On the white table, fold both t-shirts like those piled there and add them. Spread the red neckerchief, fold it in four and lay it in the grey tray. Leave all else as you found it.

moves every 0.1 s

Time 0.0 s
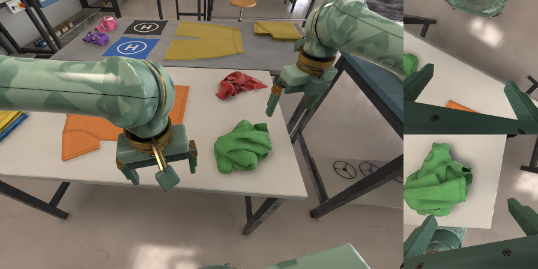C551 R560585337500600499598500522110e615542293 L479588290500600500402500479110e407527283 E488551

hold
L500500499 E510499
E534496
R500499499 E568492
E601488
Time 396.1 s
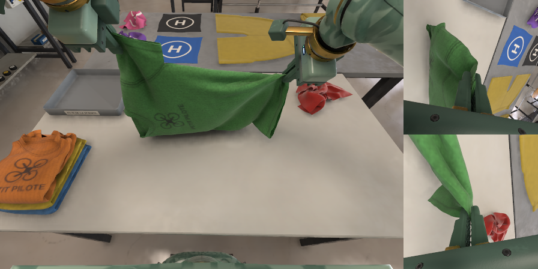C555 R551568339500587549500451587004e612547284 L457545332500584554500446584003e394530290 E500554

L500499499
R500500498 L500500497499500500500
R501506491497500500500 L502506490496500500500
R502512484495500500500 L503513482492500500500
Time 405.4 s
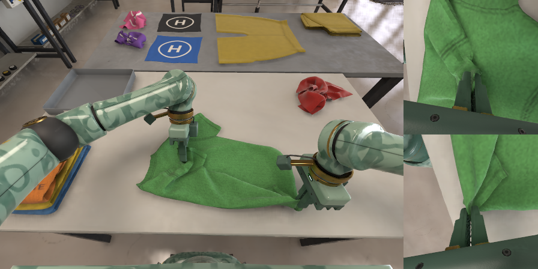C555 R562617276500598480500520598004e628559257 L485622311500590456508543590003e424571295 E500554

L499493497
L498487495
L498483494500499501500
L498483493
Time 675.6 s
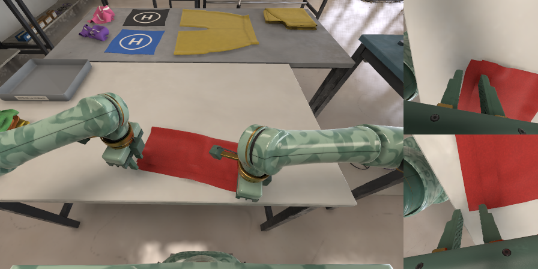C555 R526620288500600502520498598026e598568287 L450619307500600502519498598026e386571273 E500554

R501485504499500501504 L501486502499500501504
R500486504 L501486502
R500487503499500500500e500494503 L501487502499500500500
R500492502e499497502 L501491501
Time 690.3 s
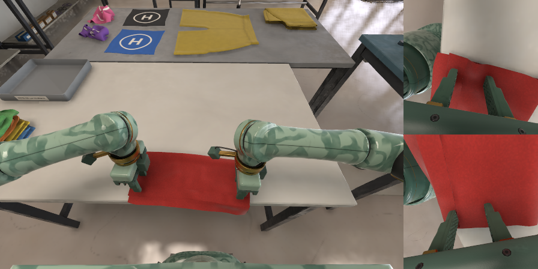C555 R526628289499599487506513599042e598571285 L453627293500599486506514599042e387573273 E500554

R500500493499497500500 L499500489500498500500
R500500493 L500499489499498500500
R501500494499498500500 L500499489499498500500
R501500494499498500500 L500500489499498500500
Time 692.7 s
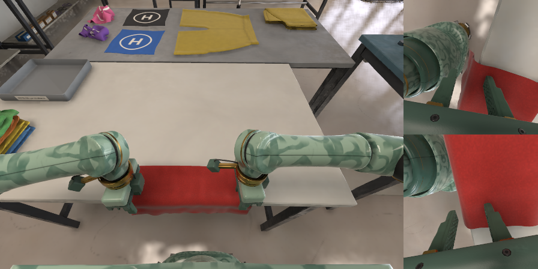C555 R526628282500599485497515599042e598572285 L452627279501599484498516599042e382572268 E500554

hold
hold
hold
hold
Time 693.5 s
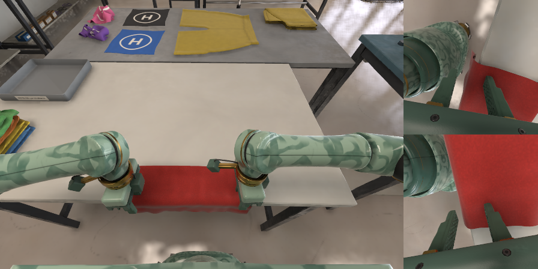C555 R526628282500599485497515599042e598572285 L452627279501599484498516599042e382572268 E500554

hold
hold
hold
hold
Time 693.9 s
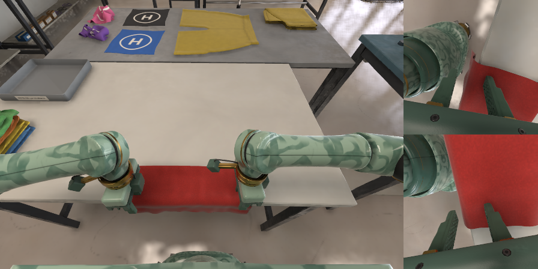C555 R526628282500599485497515599042e598572285 L452627279501599484498516599042e382572268 E500554

hold
hold
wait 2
L500500500500499501500
R501501499499500500500 L500501501
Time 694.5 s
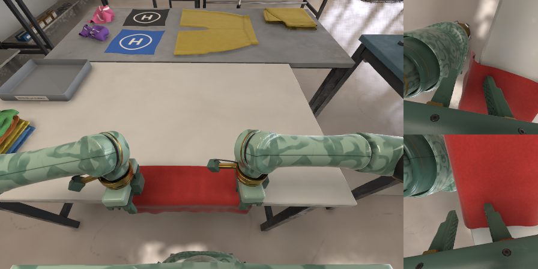C555 R526628282501599485497515599042e598572285 L452627279501599484497516599042e383572268 E500554

hold
R500501499499500500500
R500501501 L500501502
R500501504 L500501504
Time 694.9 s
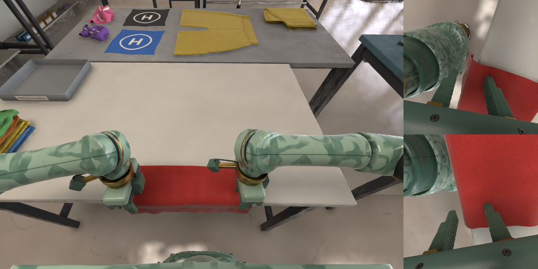C555 R527628282501599484497516599042e598572285 L453627280501599484497516599042e383572268 E500554

R500501506 L500501506
R500502508 L500501507
R500502509 L500501508
R500502510 L500502509
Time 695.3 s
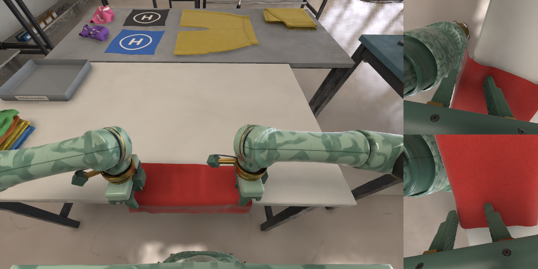C555 R526628285501599484497516599042e598571285 L453627283500599485497515599042e383572269 E500554

R500502511 L499502509
R500502511 L499502509
R500502511 L500502510
R500503511 L500502511
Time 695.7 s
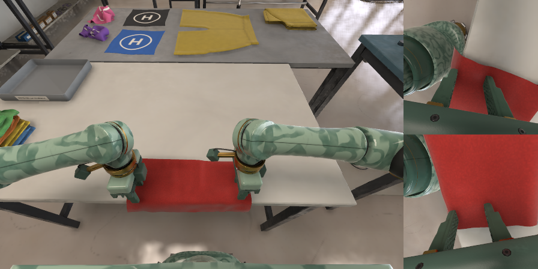C555 R526628289501599484497516599042e597571286 L453627286500599485497515599041e384572271 E500554

R500503512 L500502511
R500503513 L499502512
R500503513 L499503512
R500503513 L499502512
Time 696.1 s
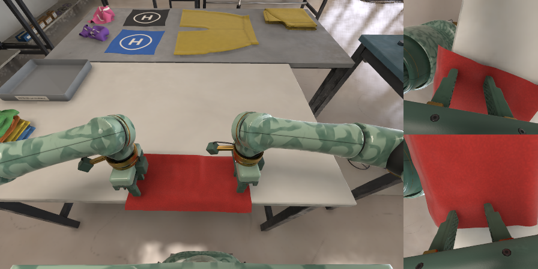C555 R526628294501599484497516599041e597570287 L452627291500599485497515599041e385572272 E500554

R500503513 L500502511
R500503513 L500503512
R501503513 L500503511
R501503513 L499502511
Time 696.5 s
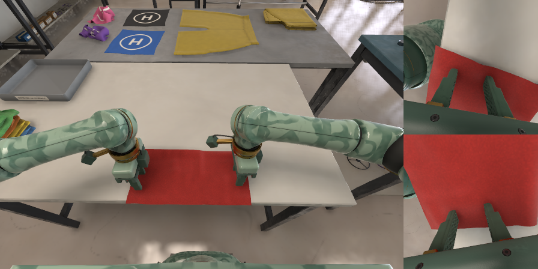C555 R526628299501599485497515599041e595570288 L452627296500599485497515599041e387572274 E500554

R500503512 L499502511499500500500
R500503512 L499503511
R500503511 L500503510
R500503511 L500502510
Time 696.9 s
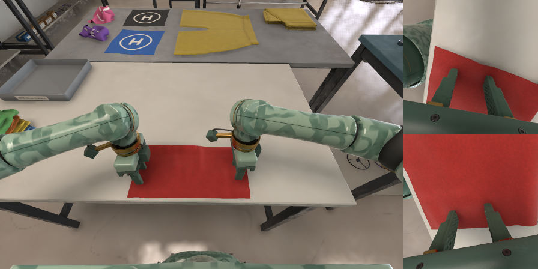C555 R526628304501599485497515599041e594569289 L452627300500599484497516599041e388571276 E500554

R500503510 L499502509
R500503509 L499502508
R500503508 L500502507
R500502508 L500502507
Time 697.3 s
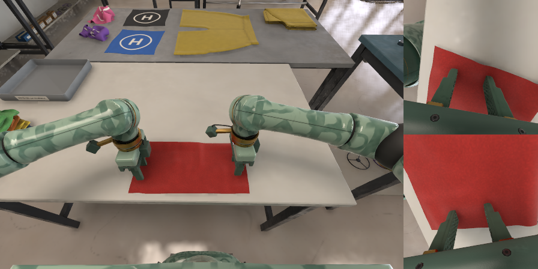C555 R526628307501599485497515599042e593569290 L452627303500599484497516599041e389571277 E500554

R500502506 L500502506
hold
hold
hold
R501493501 L500493501501500500500
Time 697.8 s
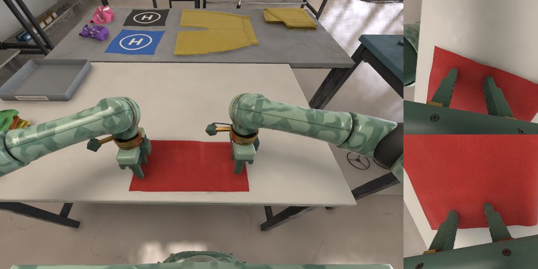C555 R526628308501599485497515599042e593569290 L452627304500599484497516599041e389571277 E500554

R502485500501501500500 L500483501501501500500
R502479499502501500500 L500478501502501500500
R502479497502501500497 L501478500502502500497
R503483498502504500500 L502482501502505499500
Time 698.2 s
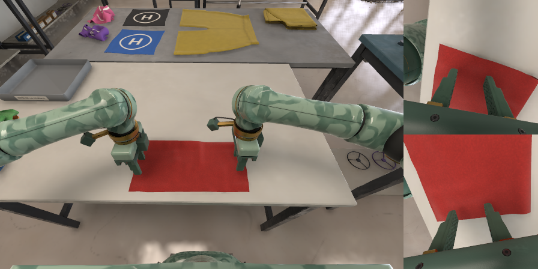C555 R527621308500599487498513599039e595564291 L452619305500599487498513599039e388566279 E500554

R504488498502507500500 L503485503502508499500
R505491497502509500500 L506487504502511499500
R506491495502511499500 L510487505502513500500
R508492495502512499500 L515488507502513500500
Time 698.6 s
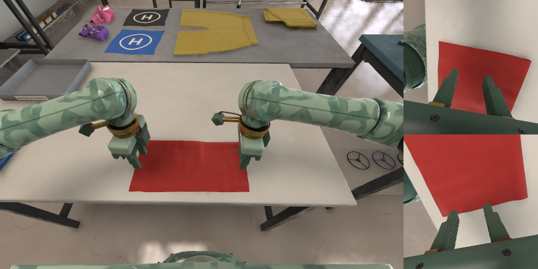C555 R529616306499600490511510599039e598560290 L455614306499600490513510599039e390564281 E500554

R509493494502512499497 L518488509502514499497
R510493494502512499497 L521489511502514499497
R511493493502513499500 L523489512503514499500
R511494493502514500500 L526490512503514499500e524502514
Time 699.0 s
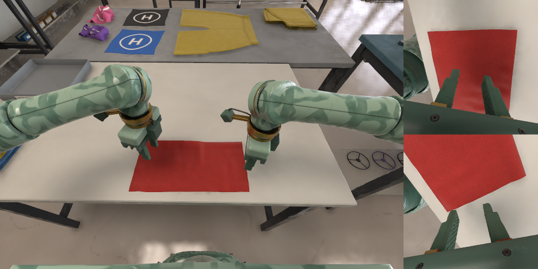C555 R533613304499600494529506596039e603557288 L463609311499600493533507594036e397562288 E500554

R511495493502514499500 L527491512503515499500
R510496493503514499500 L528493512503515499500
R508497493503514499500 L528495512503515499500
R506498494502514499500 L528496511503516499500
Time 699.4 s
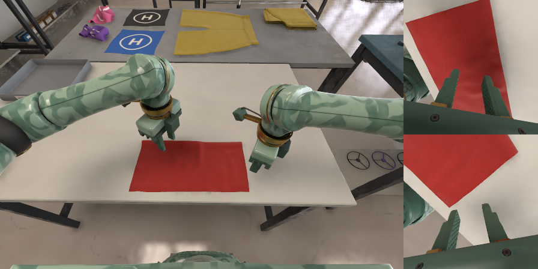C555 R537612301499600498548502588036e608555286 L475606316499600497553503585036e409563294 E500554

R504499494502514499497 L527497510503516499497
R502499494501514500500e503501498 L526499508502516499500
R501500494500514500500 L526500507501516499500
R500500495500515500500 L526501507500516499500
